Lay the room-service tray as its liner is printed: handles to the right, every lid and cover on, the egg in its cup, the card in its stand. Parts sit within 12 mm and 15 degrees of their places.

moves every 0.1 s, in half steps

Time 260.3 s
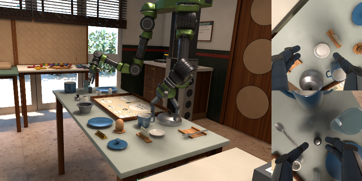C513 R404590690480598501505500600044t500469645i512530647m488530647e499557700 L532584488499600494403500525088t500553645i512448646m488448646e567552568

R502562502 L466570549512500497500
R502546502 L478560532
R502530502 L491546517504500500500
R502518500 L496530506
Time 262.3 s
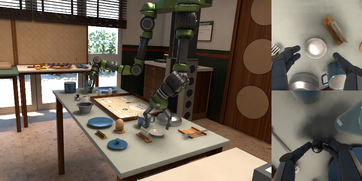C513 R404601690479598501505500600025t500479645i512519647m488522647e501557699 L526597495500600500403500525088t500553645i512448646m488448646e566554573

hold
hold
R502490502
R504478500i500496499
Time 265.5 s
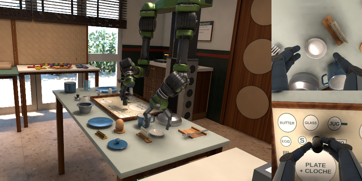C513 R484593585483598488439499579024t500479645i512519647m488522647e513557685 L526598495500600500403500525088t500553645i512448646m488448646e566554573

R504514498
R500506502
R500502502
Ri500495498m500493498
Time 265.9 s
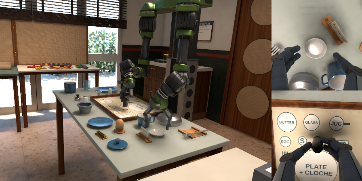C513 R484594585483598487439500579024t500479645i512519647m488522647e514558685 L526598495500600500403500525088t500553645i512448646m488448646e566554573

hold
hold
R502502504
R502508504
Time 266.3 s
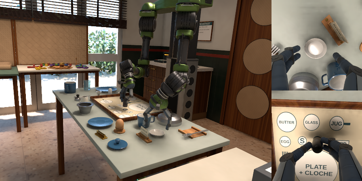C513 R484595585483598487439500579024t500479645i512519646m488522647e514558685 L526598495500600500403500525088t500553645i512448646m488448646e566554573

R502516504
R500520502
R500520502
R500516502
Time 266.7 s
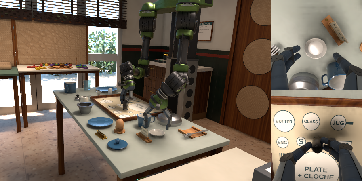C513 R484598585483598487439500579024t500479645i512519646m488522647e514558686 L526598495500600500403500525088t500553645i512448646m488448646e566554573

R500510504
R500506502t500505499i500497499m500495499
Rt500502500i500499500m500498500
Rt500499500i500501500m500501500
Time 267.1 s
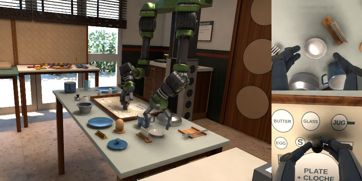C513 R484600585483598487439500579025t500478646i512519646m488522647e514558686 L526598495500600500403500525088t500553645i512448646m488448646e566554573

Rt500498500i500502500m500502500
Rt500497500i500503500m500504500
Rt500496500i500504500m500505500
Rt500495500i500506500
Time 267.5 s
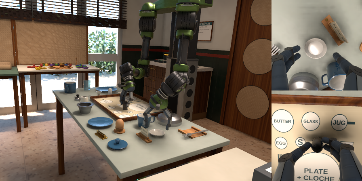C513 R484600585483598487439500579032t500475646i512523646m488526647e514558686 L526598495500600500403500525088t500553645i512448646m488448646e566554573

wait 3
Ri500501500
hold
hold
R502490504 L502504502
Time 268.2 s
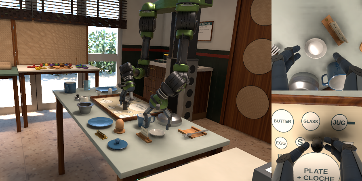C513 R484600585483598487439500579039t500472646i512527646m488528647e514558686 L526598495500600500403500525088t500553645i512448646m488448646e566554573

R502478504 L504512504
R500460504 L504524504
R496448504500502498500 L504532504
R483446515500504498500 L502532504
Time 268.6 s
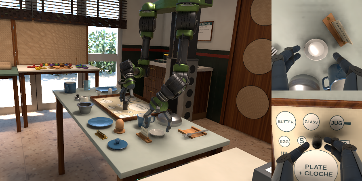C513 R484594586483598487439500579039t500472646i512527646m488528647e514558685 L527601495500600500403500525088t500553645i512448646m488448646e566554574

R466452531502508498500t500496500i500504500m500503499 L502528502
R442462553502514498500t500494500i500506500m500505499 L500518502
R421472570502518498500t500496500i500504500m500503500 L500510502t500495500i500505500m500505500
R408480581502520498500t500491500i500509500m500509500 Lt500494500
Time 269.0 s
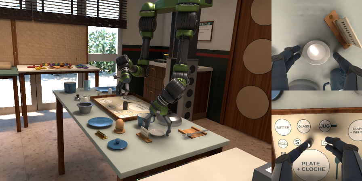C513 R477587591484598489443500582046t500468646i512531646m488531646e513558687 L527606495500600500403500525088t500553645i512448646m488448646e567554574

R404486584502522498500t500496500i500504500m500504500 Li500505500m500505500
R402490586502526498500t500489500i500511500m500512500 Lt500494500i500505500m500505500
R402490584502530498500t500497500i500503500m500504500 Lt500494500i500505500m500505500
R402492586504532498500t500490500i500511500m500511500 Li500505500m500505500
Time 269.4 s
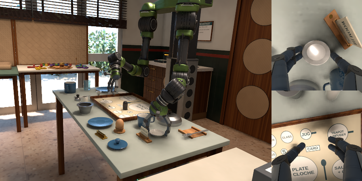C513 R459585606485598491456501590061t500460646i512538647m488538647e512558690 L527606495500600500403500525075t500546645i512454646m488454646e567554574

R402492584504534496500t500497500i500504500m500503500 Lt500495500i500505500m500505500
R402492586504538496500t500489500i500511500m500511500 Lt500498500i500501500m500501500
R402492586502540496500t500496500i500504500m500503500 Lt500495500i500503500m500503500
R404492584502542496500t500489500i500511500m500511500
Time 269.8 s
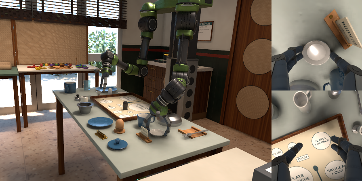C513 R440583623487599497479501598080t500451646i512548647m488548647e509558690 L527606495500600500403500525071t500544645i512456646m488456646e567554574

R406492584502544496500t500486500i500514500m500514500
R406492582502544494500 Lm500504500
R408492579502544494500
R408492579500544494500
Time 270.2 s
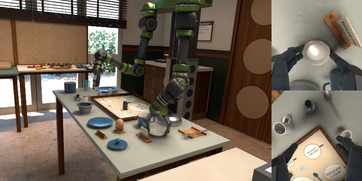C513 R425582635490599500503500600104t500439646i512560647m488560647e502557690 L527606495500600500403500525071t500544645i512456646m488456646e567554574

R408492581500544496500
R404492584500544496500
R404492586500542496500
R402490586498540496500
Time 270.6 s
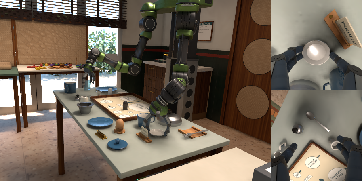C513 R406581651495600502532500595107t500437646i512561647m488561647e493555690 L527606495500600500403500525071t500544645i512456646m488456646e567554574

R402490586498538496500
R402492586498536496500
R402492586500532496500
R402492586500528498500
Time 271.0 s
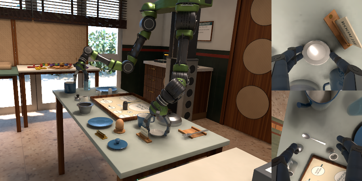C513 R388580666498600501553500585107t500437646i512561647m488561647e480550693 L527606495500600500403500525071t500544645i512456646m488456646e567554574

R404492584500526498500
R406494582498522500500
R412496577498520500500
R425500568498516500500
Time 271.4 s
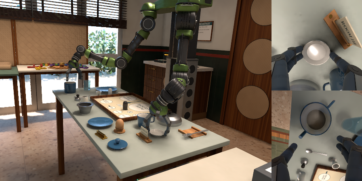C513 R373579679500600500563500577107t500437646i512561647m488561647e467543697 L527606495500600500403500525071t500544645i512456646m488456646e567554574

R440504555500512500500
R461506537500508500500 L502500502
R478508522
R491506511
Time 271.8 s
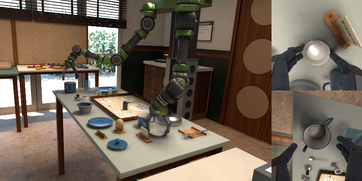C513 R363580688500600500569500573107t500437646i512561647m488561647e460538699 L527606495500600500403500525071t500544645i512456646m488456646e567554574

R498502504500502502500
hold
hold
hold
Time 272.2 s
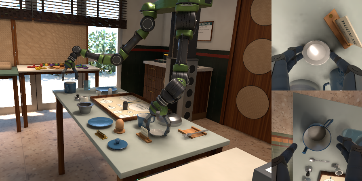C513 R362581689500600500570500572107t500437646i512561647m488561647e460538700 L527606495500600500403500525071t500544645i512456646m488456646e567554574

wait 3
R502498500
L502498500
hold
hold
L502496500
L502490500
L500480500
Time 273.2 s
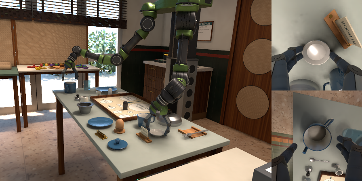C513 R362581689500600500570500572107t500437646i512561647m488561647e460538700 L527605495500600500403500525071t500544645i512456646m488456646e567554574

L500468502
L498452506
L495436510
L484418523500498500500
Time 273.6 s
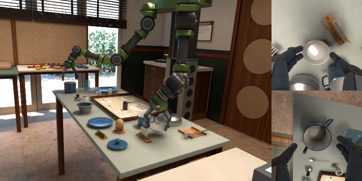C513 R362581689500600500570500572107t500437646i512561647m488561647e460538700 L526598496500600500403500525071t500544645i512456646m488456646e567554574

L473406540500496500500
L457408562
L444420579502496500500
L433442592502494500500
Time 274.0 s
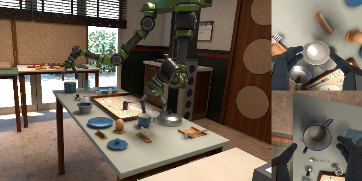C513 R362581689500600500570500572107t500437646i512561647m488561647e460538700 L519582505500600499403500523071t500544645i512456646m488456646e565555578

L428460600502494500500
L424478604500494502500
L424490604500494502500
L424502606500492502500
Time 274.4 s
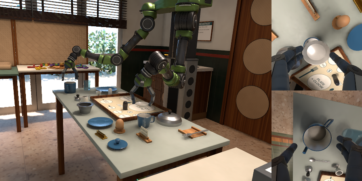C513 R362581689500600500570500572107t500437646i512561647m488561647e460538700 L508577521500600500402500520071t500544645i512456646m488456646e565557587

L424510604502492500500
L426524602
L429536598500496502500
L439556587500496502500
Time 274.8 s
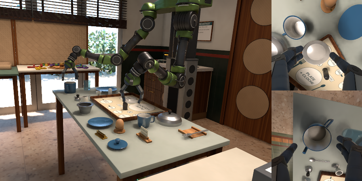C513 R362581689500600500570500572107t500437646i512561647m488561647e460538700 L492581541501600500401501515071t500544645i512456646m488456646e566558594

L449570572500496502500
L466576549
L480572530500498502500
L493554513
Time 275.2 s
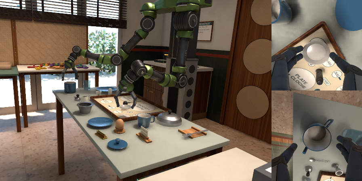C513 R362581689500600500570500572107t500437646i512561647m488561647e460538700 L484593551500600500401501513071t500544645i512456646m488456646e569558599

L500536504
L502516500
L502508500
hold
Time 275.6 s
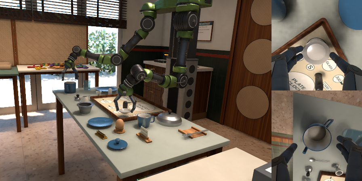C513 R362581689500600500570500572107t500437646i512561647m488561647e460538700 L484598552500600500401500513071t500544645i512456646m488456646e571558600

hold
hold
L504504500
L504510502500498500500
L504518502
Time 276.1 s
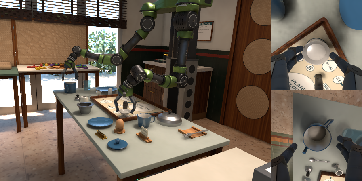C513 R362581689500600500570500572107t500437646i512561647m488561647e460538700 L484600552500600500401500513071t500544645i512456646m488456646e571558600

L504522502
L502522500
L502518500
L502512500
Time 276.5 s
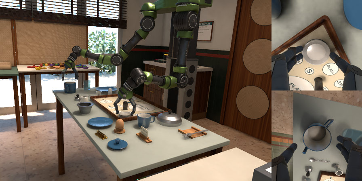C513 R362581689500600500570500572107t500437646i512561647m488561647e460538700 L484603552500600500401500512071t500544645i512456646m488456646e571559600

Lt500497500m500503500
L502502500t500499500i500501500m500501500
Lt500501500i500499500m500499500
Lt500502500i500498500m500498500
Lt500503500i500496500m500496500
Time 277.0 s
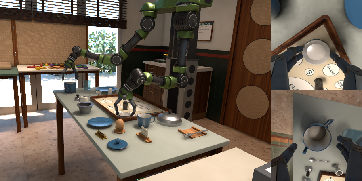C513 R362581689500600500570500572107t500437646i512561647m488561647e460538700 L484604552500600500401500512073t500545645i512455646m488455646e572559600

Lt500505500i500495500m500495500
Li500496500m500497500
Li500498500
hold
hold
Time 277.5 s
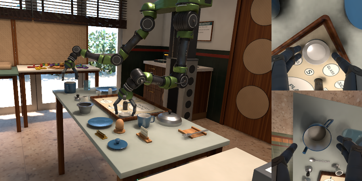C513 R362581689500600500570500572107t500437646i512561647m488561647e460538700 L484604552500600500401500512081t500550645i512451647m488451647e572559600

R502506500 L502492500
R500516502500502500500 L502480500
R500534504 L504458498498502500500
R500548504 L506436496496504500500t500496500i500504500m500504500
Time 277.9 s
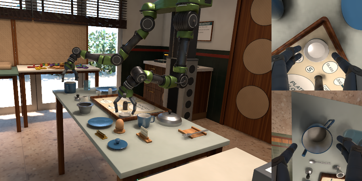C513 R361585689500600500570500571107t500437646i512561647m488561647e460538700 L484600552500600499401500513081t500550645i512451647m488451647e571559600

R502552502502502500500 L511412487492508501500t500488500i500512500m500512500
R502548500 L518398477488510501500t500488500i500512500m500512500
R504534500 L529394460484514503500t500496500i500503500m500503500
R504520500t500503500i500496500m500497500 L540398443482518503500t500498500i500502500m500502500
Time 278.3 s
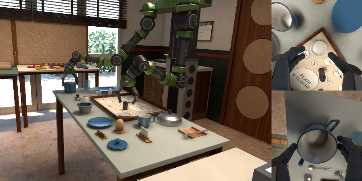C513 R361593689500600500571499571107t500437646i512561647m488561647e460538699 L487582547498600491402500520062t500540645i512460647m488461647e569558599

R502508500t500504500m500496500 L551412428478520506500t500497500i500502500m500502500
Ri500496500 L558426417476524506500t500491499i500507500m500507500
Rt500504500i500495500m500496500 L563442409475524508500t500498500i500501500m500501500
Rt500504500m500496500 L567452403473524508500t500494499i500506499m500506499
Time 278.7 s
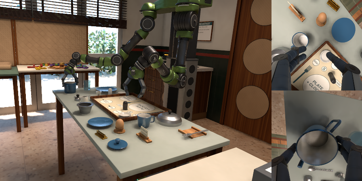C513 R361594689500600500571500571099t500441646i512557647m488558647e460538699 L496570534492598480405499532053t500534645i512464647m488464647e568558595

Ri500495500m500496500 L568462398475522508500t500503500i500499500m500499500
Rt500504500i500495500m500496500 L570466398477522508500
Rt500504500i500495500m500496500 L568470398481518508500i500498501
Ri500501500m500495500 L565472405485514507500i500499500m500499500
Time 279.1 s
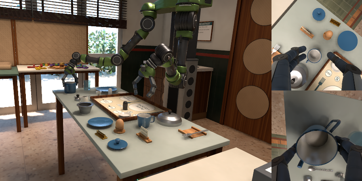C513 R361594689500600500571500571090t500446646i512553647m488554647e460538700 L509563514483593466411500545056t500537645i512464647m488464647e568558590

Rt500500499i500499500m500499500 L556476417488510505500
Rt500505500i500495500m500496500 L545480434492508503500
Rt500511500i500490500m500492500 L531486455494504502500
Rt500514501i500488501m500489501 L520492472
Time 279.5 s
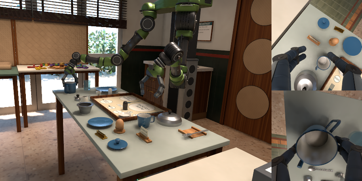C513 R361594689500600501571499571089t500446645i512552646m488553647e460538699 L516560503479591463413500549056t500537645i512464646m488464646e567556583

L511494485
Rt500515500i500486500m500487500
hold
Ri500487500m500488500 L502500502
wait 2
R504490500
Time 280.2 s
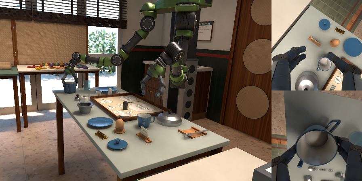C513 R361594689500600501571499571087t500447645i512551647m488552647e460538699 L517560501479590463413500549056t500537645i512464646m488464646e567556582

R506478500 L502500500500502500500
R511458493498498500500
R523442484498496500500
R548434466500492500500
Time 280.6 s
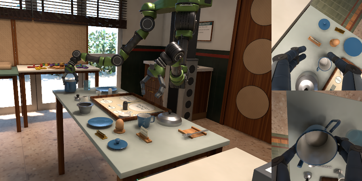C513 R363589688500600500570500571087t500447645i512551647m488552647e462539699 L516560501479590463413500550056t500537645i512464646m488464646e567556582

R570436450500490500500
R589448435500488500500
R597460430500486500500
R601472426500484500500
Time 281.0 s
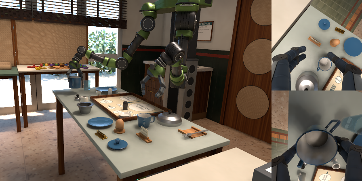C513 R376580678500600500565500576087t500447645i512551647m488552647e472546696 L517560501479590463413500550056t500537645i512464646m488464646e567556582

R603480426500482498500
R603486426500480498500 L502498502
R605490426500478498500
R604492424498478498500
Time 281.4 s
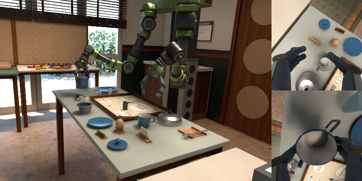C513 R394577665500600501555500583087t500447645i512551647m488552647e484552692 L517560501479590463413500550056t500537645i512464646m488464646e567556582

R604496424498476498500
R603496426498476500500
R603500426500476500500
R603500426500478500500
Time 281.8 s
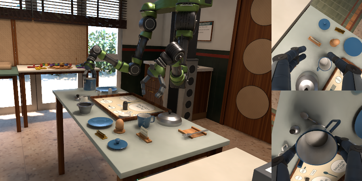C513 R410577653500600500544500590087t500447645i512551647m488552647e496556691 L517560501479590463413500550056t500537645i512464646m488464646e567556582

R603504426500480498500
R603506426498482498500
R603510428498484498500
R599516430498486500500
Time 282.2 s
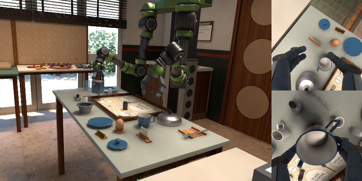C513 R431578638500600500532500595087t500447645i512551647m488552647e506558691 L517560501479590463413500550056t500537645i512464646m488464646e567556582

R591522437500490500500
R574528448500492498500
R555530462500494498500
R534528477
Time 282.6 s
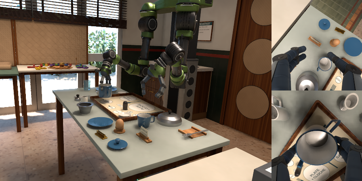C513 R445583627500600501526499596087t500447645i512551647m488552647e513558693 L517560501479590463413500550056t500537645i512464646m488464646e567556582

R517520489498498500500
R508512497
hold
hold
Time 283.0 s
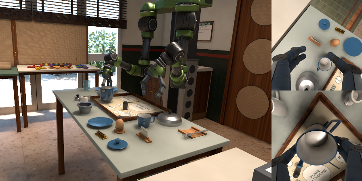C513 R447587626500600500526499597087t500447645i512551647m488552647e515558695 L517560501479590463413500550056t500537645i512464646m488464646e567556582

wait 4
R500496504
hold
hold
R500498502
hold
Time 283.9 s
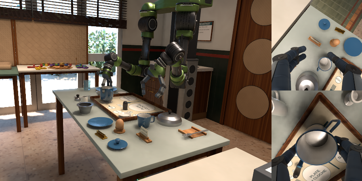C513 R447587626500600500526500597087t500447645i512551647m488552647e515558695 L517560501479590463413500550056t500537645i512464646m488464646e567556582

hold
R500502502
R500510504
R502518504
